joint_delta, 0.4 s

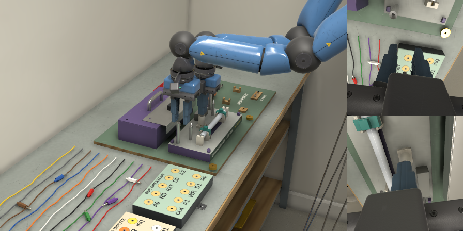R joints -12 20 80 0 -100 -49, 546 -119 107, 0 0 -100, 87 -49 0, 0. L joints -18 40 56 0 -96 -102, 632 36 158, 0 0 -100, -87 49 0, 26. Torso joints 819. Base. Camera 788 1435 873, -9 -89 -45, -100 8 2

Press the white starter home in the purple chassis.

R500501479500520500500 L500502496500502500500 B500500500
